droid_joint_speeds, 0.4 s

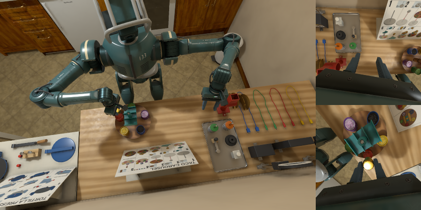R joints 100 43 -88 130 -79 92 15, 322 -129 1045, 0 0 -100, 95 -31 0, 31. L joints 137 82 -113 116 -81 90 22, 406 369 1142, 33 -7 -94, -22 -98 0, 48. Torso joints 423. Base. Camera 660 87 1920, -36 3 -93, 12 99 -2

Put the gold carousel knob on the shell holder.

[0.04, -0.17, 0.05, -0.11, 0.07, 0.04, -0.01, 0.79, 0.00, 0.00, 0.00, 0.00, 0.00, 0.00, 0.00, 0.57, 0.000, 0.000, 0.000, 0.000]
